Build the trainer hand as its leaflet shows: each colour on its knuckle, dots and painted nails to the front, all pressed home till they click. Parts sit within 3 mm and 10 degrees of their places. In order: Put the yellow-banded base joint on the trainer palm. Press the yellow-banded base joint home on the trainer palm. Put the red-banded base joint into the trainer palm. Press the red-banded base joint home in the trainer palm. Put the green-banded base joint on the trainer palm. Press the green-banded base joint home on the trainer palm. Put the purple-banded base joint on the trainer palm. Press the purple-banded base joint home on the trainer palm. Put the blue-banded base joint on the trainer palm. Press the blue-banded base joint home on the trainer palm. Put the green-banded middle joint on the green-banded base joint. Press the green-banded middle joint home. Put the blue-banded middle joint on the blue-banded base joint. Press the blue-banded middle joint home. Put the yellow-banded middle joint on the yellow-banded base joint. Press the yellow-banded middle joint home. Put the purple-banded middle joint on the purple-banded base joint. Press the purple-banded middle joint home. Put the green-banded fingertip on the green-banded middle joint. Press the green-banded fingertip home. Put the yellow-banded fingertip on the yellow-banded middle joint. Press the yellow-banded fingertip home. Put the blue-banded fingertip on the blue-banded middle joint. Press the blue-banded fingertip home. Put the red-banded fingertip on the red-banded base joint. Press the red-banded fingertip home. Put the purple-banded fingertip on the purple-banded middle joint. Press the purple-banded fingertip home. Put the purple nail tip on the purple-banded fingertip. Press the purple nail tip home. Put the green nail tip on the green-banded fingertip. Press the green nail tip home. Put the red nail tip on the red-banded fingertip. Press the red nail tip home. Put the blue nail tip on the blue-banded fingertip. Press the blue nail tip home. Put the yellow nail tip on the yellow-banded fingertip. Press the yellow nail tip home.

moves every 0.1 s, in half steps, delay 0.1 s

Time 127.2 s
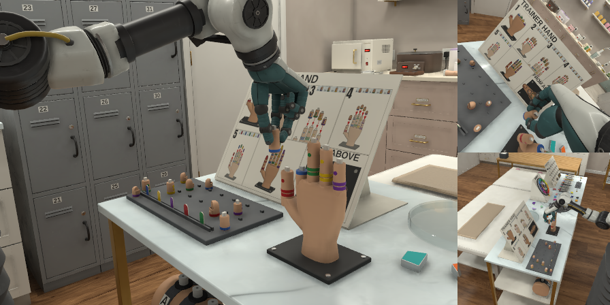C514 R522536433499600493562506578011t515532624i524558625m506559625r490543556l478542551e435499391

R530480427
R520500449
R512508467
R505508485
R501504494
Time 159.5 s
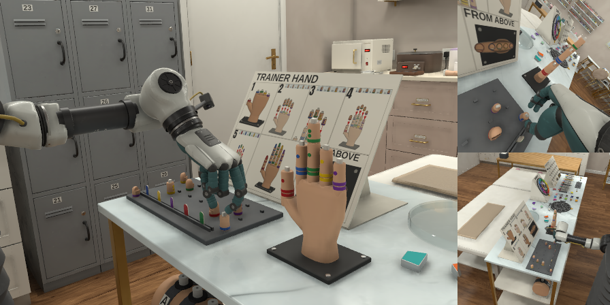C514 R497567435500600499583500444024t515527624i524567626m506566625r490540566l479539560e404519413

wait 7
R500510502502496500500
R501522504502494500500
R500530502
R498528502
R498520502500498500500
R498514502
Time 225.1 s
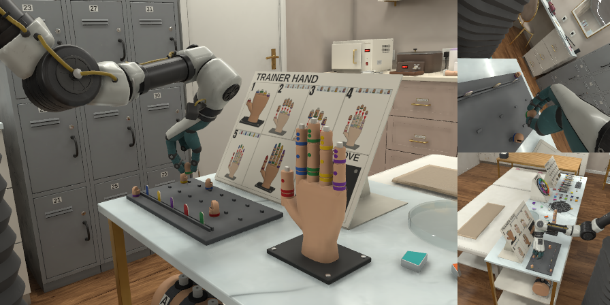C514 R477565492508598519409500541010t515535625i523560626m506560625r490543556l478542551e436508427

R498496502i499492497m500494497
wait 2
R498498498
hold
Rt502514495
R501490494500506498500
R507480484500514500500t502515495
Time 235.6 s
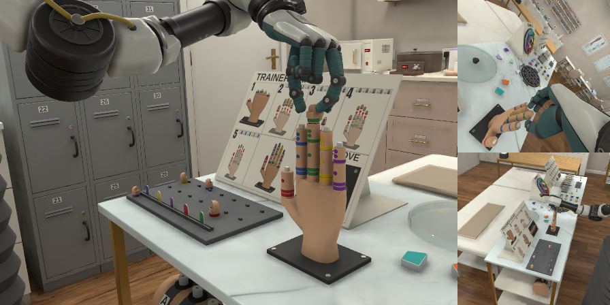C514 R533520411495599486573494432023t515528625i524566625m506566625r490540563l478539559e454498390

R511470484517500493500r500500502
R516482478517500493500r500500502
R514492481515500495500
R508498488512500498500
R503500495
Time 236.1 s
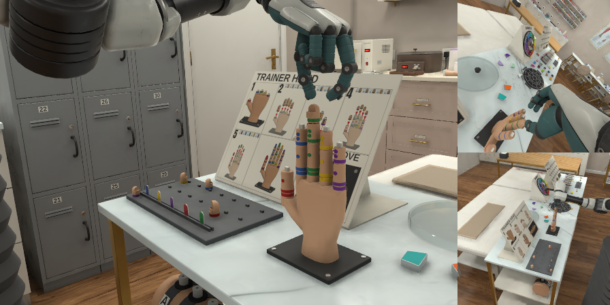C514 R536516407500600498573499431023t515528625i524566625m506566625r490540566l478539560e457489377

R500504500
R499506504
R498510502
R498512500
R498514498
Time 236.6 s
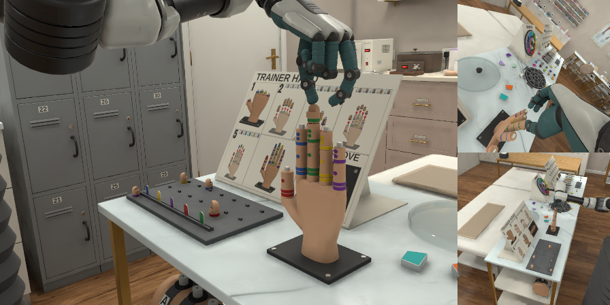C514 R537518407500600500573500431023t515528625i524566625m506566625r490540566l478539560e456488374

R496518501
R496520501
R498522500t501500500
R498520498
hold
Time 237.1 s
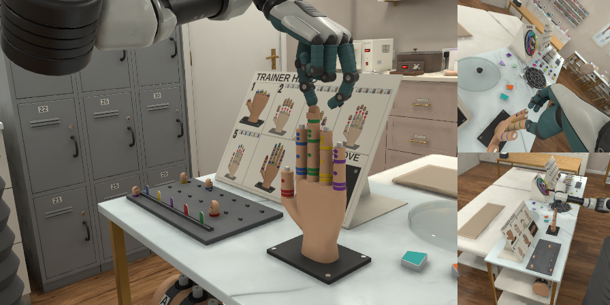C514 R536519408501600501573500431023t514528624i524566625m506566625r490540566l478539560e456489375

Rt501500500
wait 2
R498510498t501499501
R498502500t501503500i499498500m500498500r500500499l501500499
R496490501t501505499i499497499m500497499r500500497l501500497
R493480507498496498500
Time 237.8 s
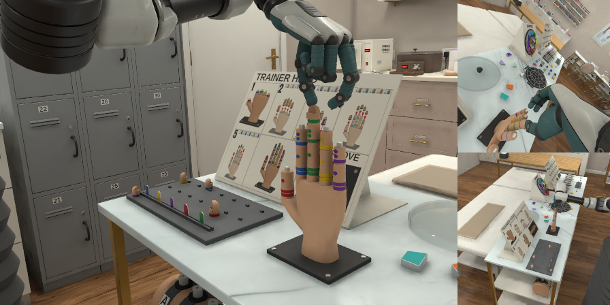C514 R536519407500600501573501431023t515527624i524565625m506566625r490540566l479539560e456489374

R481474526496482499500t500505499r500500497l500500497
R465478548496466501500t500504499i500499500m500498499r500501497
R451486569496446503500t500504499i500498500l500501498
R446492578496432503500t499495501i501503501m500502501r500500504l500500503
R446498584496426501500t499494502l500500503
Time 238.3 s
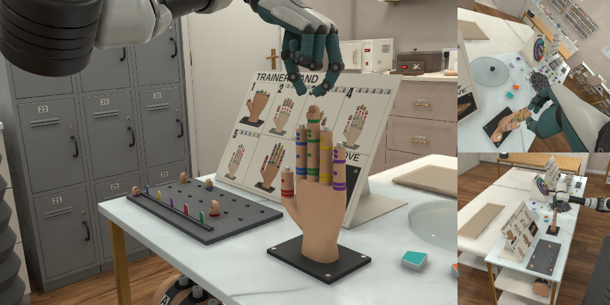C514 R531515415500600498585499448013t516534622i523562624m506562624r490541561l479540555e455489373

R446506584496424501500
R448514584496424501500l500500502
R447522582496424501500
R447528582496424501500
R447534580496424501500
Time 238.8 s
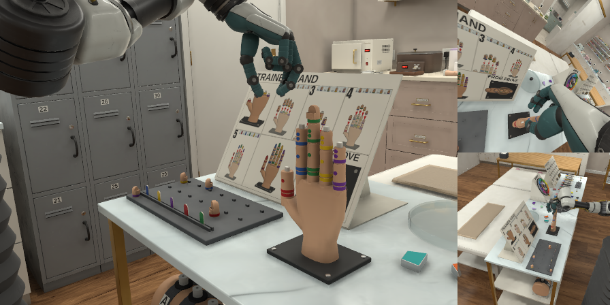C514 R518518435501600494600499509022t515528624i524565625m506565625r490540566l478539560e450495372

R447538580496424499500
R450540575498424498500
R450542575498424498500
R452546573497424496500
R452548573497424496500
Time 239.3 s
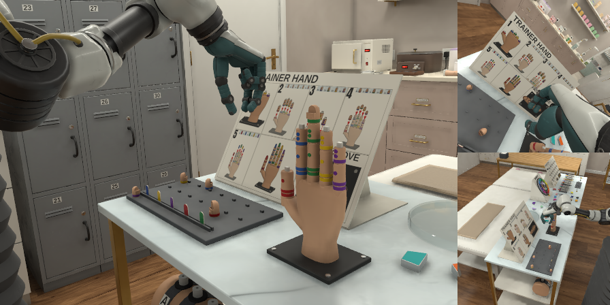C514 R506527453506600493574500567022t515528624i524565625m506565625r490540566l478539560e441505379

R452548573497424496500
R453548571499424496500
R451550571499424496500
R453550569499424496500
R453548569501424496500
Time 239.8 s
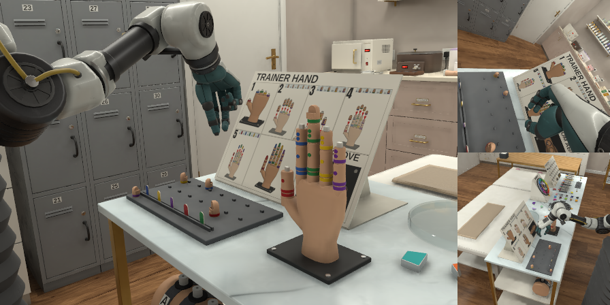C514 R495540471513599497520501598022t515528624i524565625m506565625r490540566l478539560e434513392

R453548569501424496500
R453548569501424496500
R453548571501422496500
R453550569503422495500
R455550568504424497500
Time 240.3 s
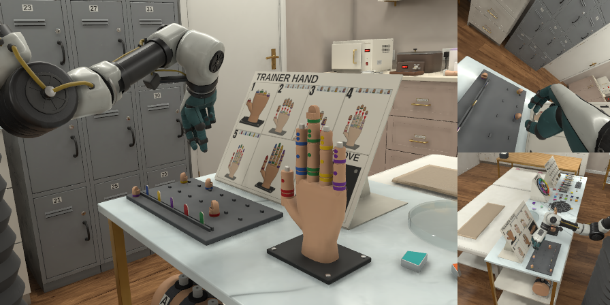C514 R484553488515599506457501590022t515528624i524565625m506565625r490540566l478539560e432514412

R454548566504426497500
R461542557504434497500
R466538546504444497500
R478530531502464498500
R482522522502480498500
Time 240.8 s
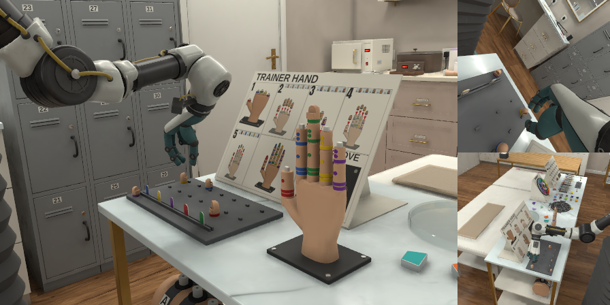C514 R474565504510598517414500552022t515528624i524565625m506565625r490540566l478539560e433507435

R490514510
R493506504500498500500
hold
hold
hold
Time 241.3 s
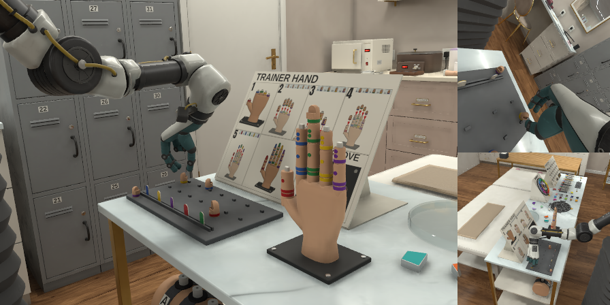C514 R472569507509598518410500544022t515528624i524565625m506565625r490540566l478539560e433504440

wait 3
R500508500
R500518502500498500500
R500524502
R498522500
R498516498
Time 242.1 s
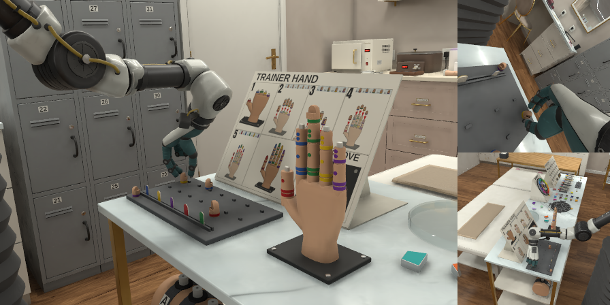C514 R472573507509598518410500543022t515528624i524565625m506565625r490540566l478539560e434502442

R496508499
R496502501
hold
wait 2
R498496498t500506500i500496500m500496500
hold
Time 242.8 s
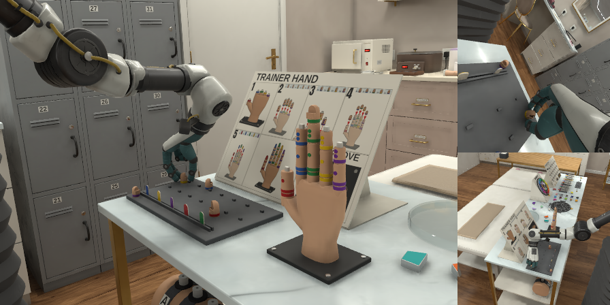C514 R472575507509598518410500543022t515528624i524565625m506565625r490540566l478539560e435501443

Ri500495500m500495500
Rt500505500i500495500m500495500
Ri500495500m500495500
Rt501500500i499501500m500495500
Rt501505498i499497499m500499499
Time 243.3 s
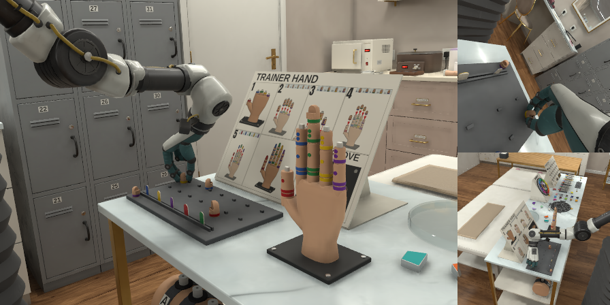C514 R472575507509598518410500543010t514534625i525560626m506558626r490540566l478539560e435501443

Rt501511496i499495498m500497498r500500498l501500498
Rt501513496i499494498r500500497
Rt501511497i499494498l501500497
Rt501510497m499496498r500500497
Rr500500497l501500498
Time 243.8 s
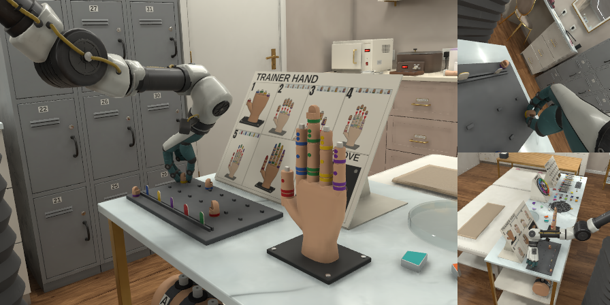C514 R472575507509598518410500543009t515535624i524560625m507558625r490540563l479539558e435501443

R498494500r500500497l500500498
R498488500
R498480500r500500497l500500498
R498476498
R498468498m500497499r500501497l500501498
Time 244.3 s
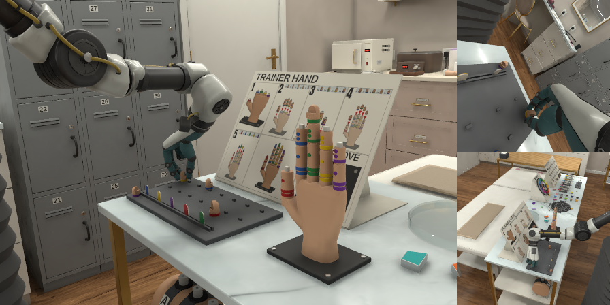C514 R472573507509598518410500543008t514535624i524560625m506557625r490540560l479540555e434501443

R498458498
R498450500
R496448499r499501499l500501498
R496456501
R496474499
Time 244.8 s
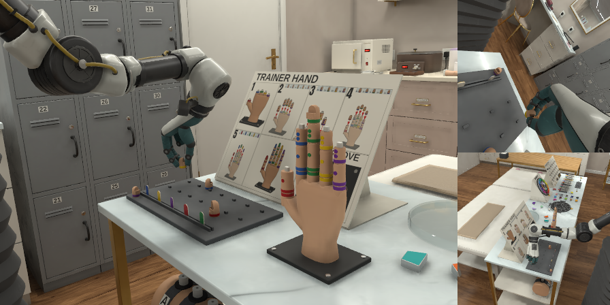C514 R472564507509598519410500543008t514535624i524560625m506557625r490541557l478541552e433504440

Ri498493498r500502499
hold
R498498500
hold
B500500499
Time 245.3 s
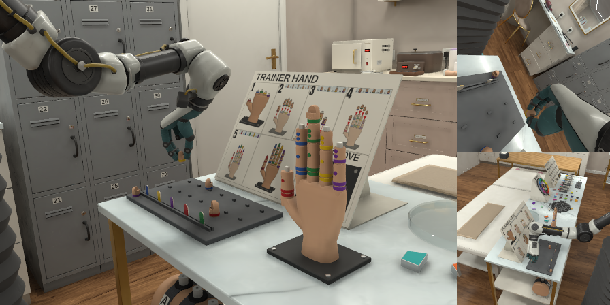C514 R472561507509598518410500543008t514535624i524560626m506557625r490543556l478541551e433504439

B503504490
B509509473
B515515455
B518519443
B520521438
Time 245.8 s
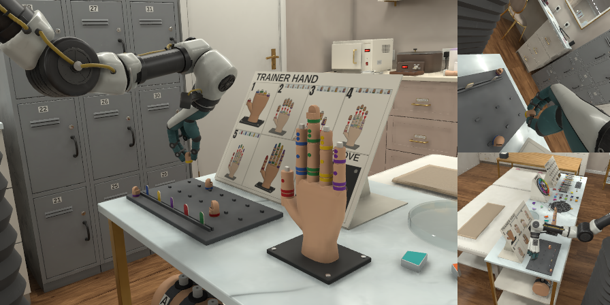C514 R478561502511598518414500551008t514535624i524560626m506557625r490543556l478541551e433504439

B519519441
B515515454
B510510470
hold
hold
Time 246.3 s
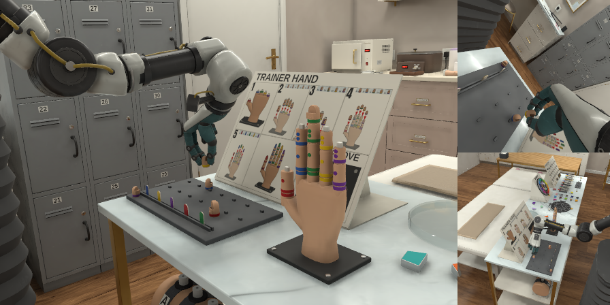C514 R488561493513598515423500564008t514535624i524560626m506557625r490543556l478541551e433504437

hold
hold
hold
R504484491500508500500
R514468471500516500500
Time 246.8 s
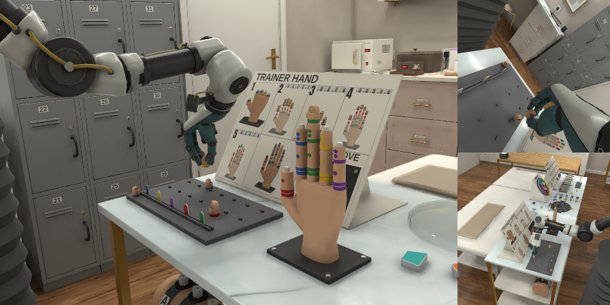C514 R487561492513598516423500564008t514535624i524560626m506557625r490543556l478541551e432504437

R524456448500530500500
R532452438500540500500t501509498
R536448427500550500500
R540446427502554502500t501511496i499492497
R541446422502556502500t501510497
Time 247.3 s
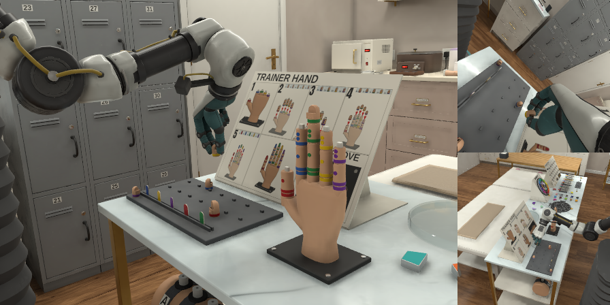C514 R495551478517598511447500585008t514535624i524560626m506557625r490543556l478541551e432509423

R543446422500556502500t501511496
R543446422500556500500t502512496i498492497m500496498
R545446421500556500500t502511497
R543448422502556500500t502509498i498493498m500497499
R541446422502556500500i499493498
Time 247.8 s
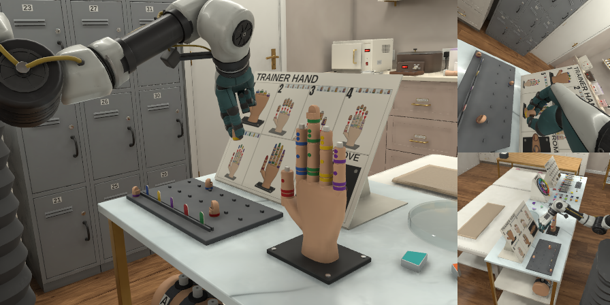C514 R507538459519598503491499600008t513535624i524560625m506557625r490543556l478541551e434508399

R543446420502556500500m500498499
R543446422500556500500
R545446421500556500500
R545444421502556500500
R543446422502556500500
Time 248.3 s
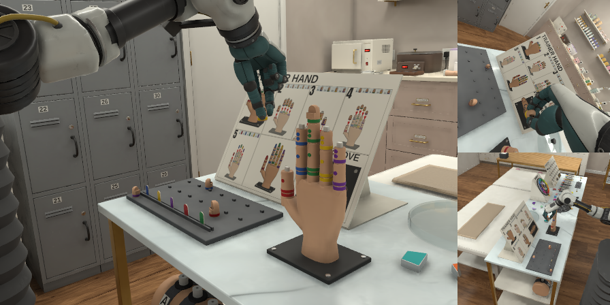C514 R518526439519598495538498593008t514535624i524560625m506557625r490543556l478541551e436499379

R543446422500558498500
R544448424500558498500
R545448421500556500500
R549454419502556500500
R547468419500556498500
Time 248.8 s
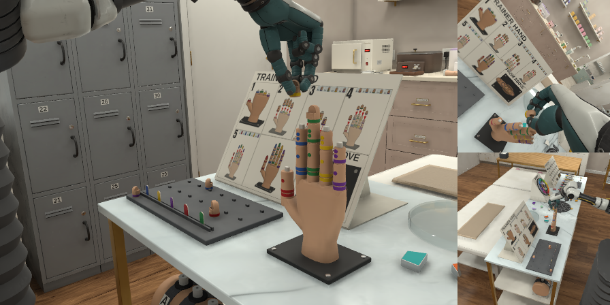C514 R529514419515598488576497565008t514535624i524560625m506557625r490543556l478541551e439487367

R539496433500550498500
R525524454500540500500t502510497i498492498m500497499
R514536477500524500500t502512496i498491497m500496498
R504534491500512498500t503513495
R500520498498504498500t502511496i498492497
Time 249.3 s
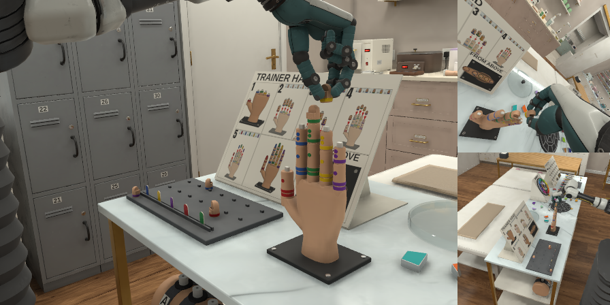C514 R537516406510598484593496536008t514536624i524560626m506557625r490543556l478541551e440487368

R496512499t502509497i498493497m500498499
hold
hold
R498496502
hold
hold
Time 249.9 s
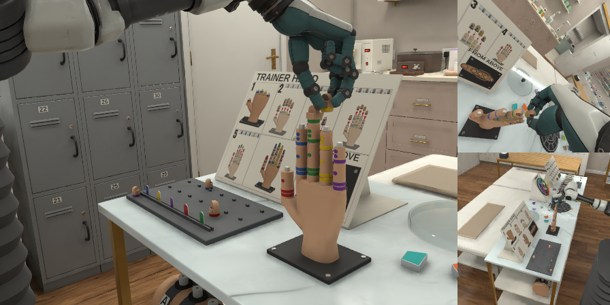C514 R537519406510598483594496535008t514535624i524560625m506557624r490543556l478541551e439489369

hold
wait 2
R498502500502504502500
R498508498505508503500
R497514496507510505500
R498514498507510503500
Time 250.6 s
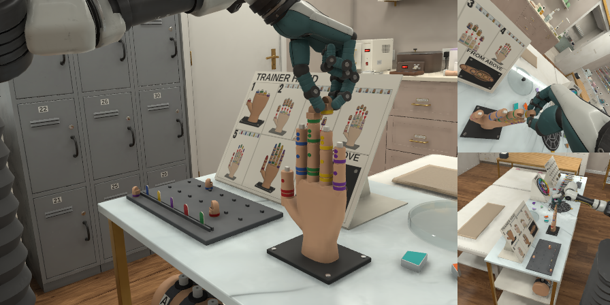C514 R537520406508599485595497532008t514535624i524560625m506557624r490543556l478541551e439490369

R498512498
R498510500
R498508500500500500500
R496506503
R496504503
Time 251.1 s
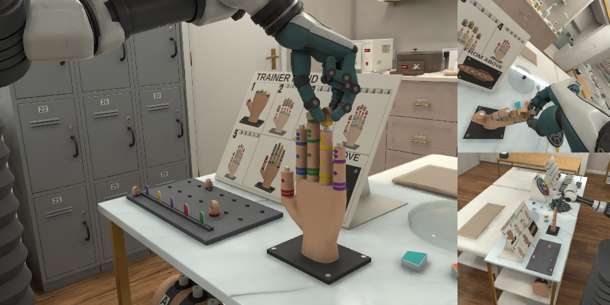C514 R536524405507599487596497528008t514535624i524560625m506557624r490543556l478541551e438491370

R498504502
R498504500
R498502500
hold
hold
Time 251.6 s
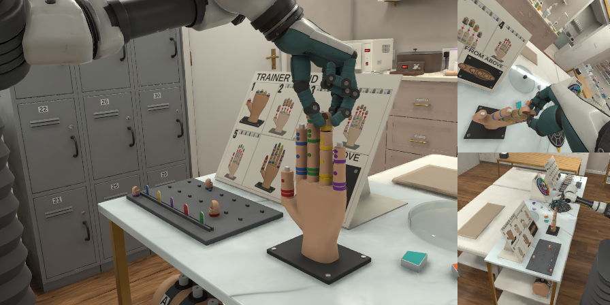C514 R536525405507599487596497528008t514535624i524560625m506557624r490543556l478541551e438492371

hold
Rt501504499i499496499m500499500
Rt500499500i500499500m500499500
Rt500498500i500502500m500502500
Rt500496500i500504500m500504500
Rt501495500i500506500m500507500r500499502l500499501
Rm500506500r500496504l501498505
Ri500501500r500499505l500499504
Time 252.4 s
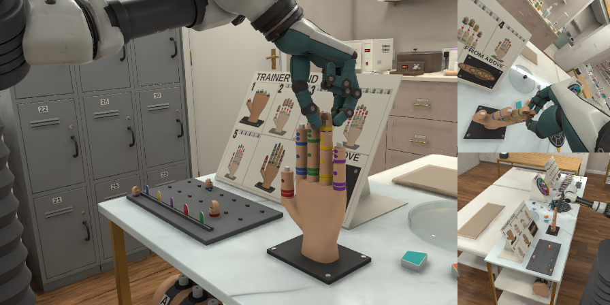C514 R536526405507599487596497528019t514530624i524565625m506563625r490542557l478541551e438492371

Rr500499503l500499503
R498490502r500501504l500500502
R498476502
R502462502507500503500m501500501r500501503l501500502
R511456504516500507500r500500502
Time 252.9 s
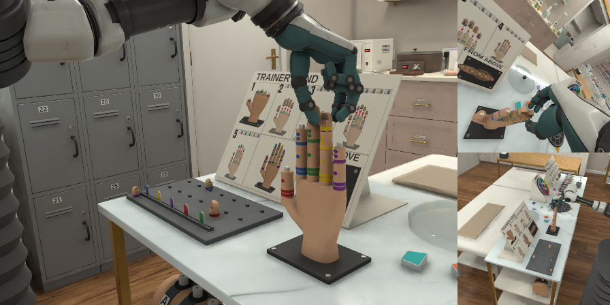C514 R536523405507599487596497528021t514529624i524565625m506565625r490541563l478540556e438491370

R519464504520500510500l500500502
R524482507518500509500t501500500r500499501l500500502
R520496506511500506500r500499501
R509504506r500499501
R501506504
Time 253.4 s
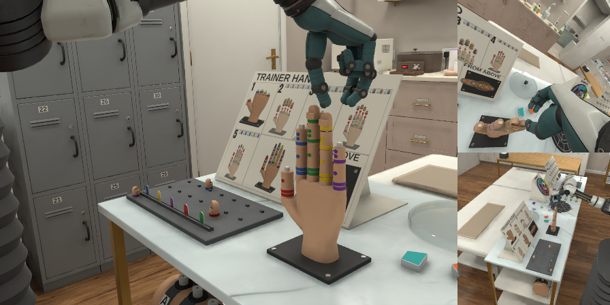C514 R541519407500600500596500528021t515529624i524565625m507565626r490540565l478539559e443487372

R496506503
R496508501
R496510501
R498514500
R498520498
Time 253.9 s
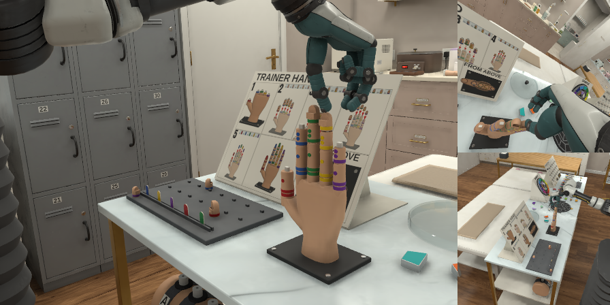C514 R541520407501600501596499528021t515529624i524565625m507565626r490540566l478539559e443488373

R498524498t499499501
R498524498t499498501
Rt499497501
hold
Rt498495502
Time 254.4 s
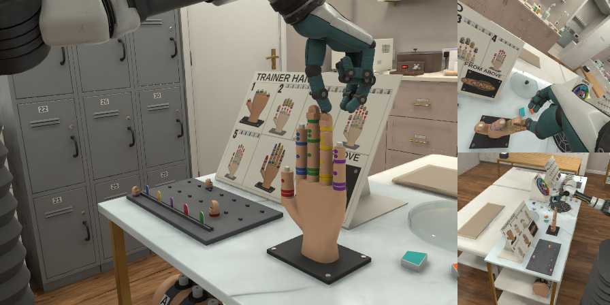C514 R541521407501600501596499528019t516531624i524565625m507565626r490540566l478539559e443488373

R498524500
hold
Rt498495501
R498524500
R498518500t498494501
R498512500t498494501
R498502498t498494501
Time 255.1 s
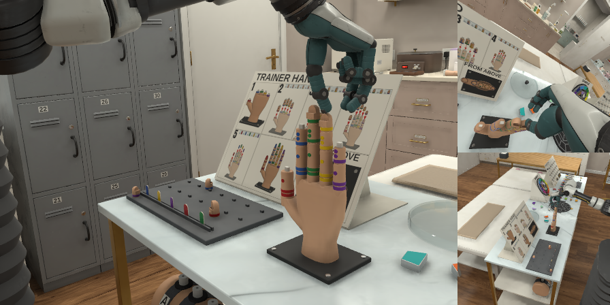C514 R541521407500600501596499528020t515530624i524565625m507565626r490540566l478539559e443488373

R496490499t498494501
R496474501t498494501
R496456503t500499500
R495444503t501503500
R494440501t501504499
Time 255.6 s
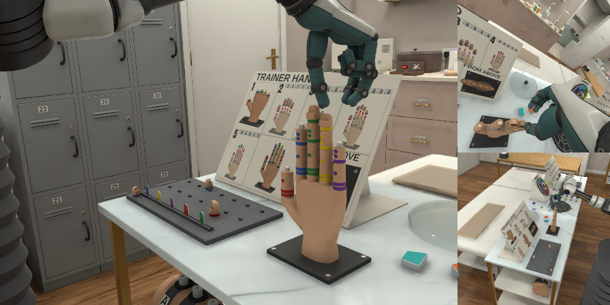C514 R541517406500600501596500528026t514524625i524565625m507565626r490540566l478539559e444486372

R496448501
R498460500
R498478500
hold
R498496502
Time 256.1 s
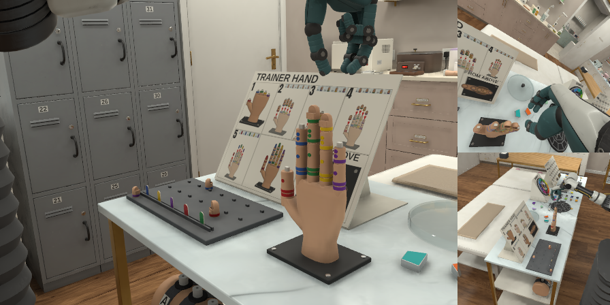C514 R541507406500600500596500528022t515528624i524565625m507565626r490540566l478539559e446482370

hold
hold
B500500503
B500500513
B500500528
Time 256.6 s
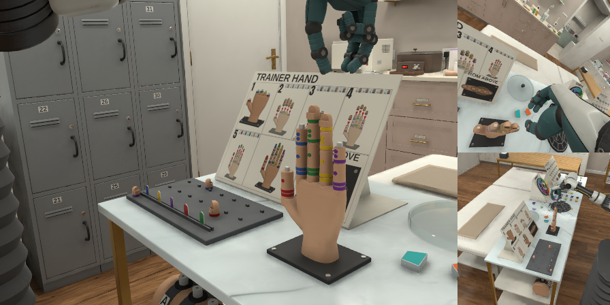C514 R541507407500600500596500528022t515528624i524565625m507565626r490540566l478539559e446482370

B501500543
B501500556
B501500565
B501501573
B501501576
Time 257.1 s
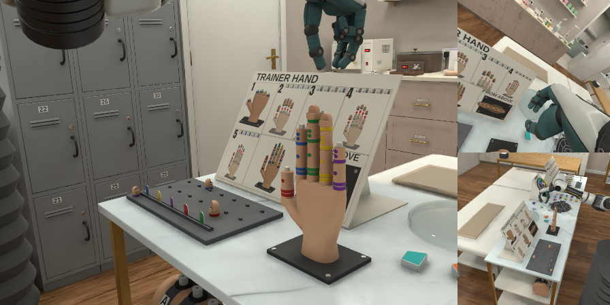C514 R545507437500600501590500543022t515528624i524565625m507565626r490540566l478539559e457482386

B501501577
B501500572
B501500564
B500500554
B500501543
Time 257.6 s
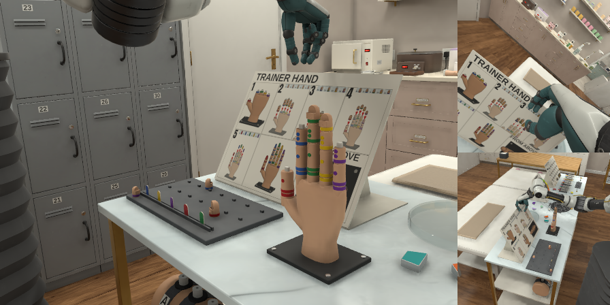C514 R540507488500600500576500565022t515528624i524565625m507565626r490540566l478539559e469482415

B500500528
B500500514
hold
hold
hold
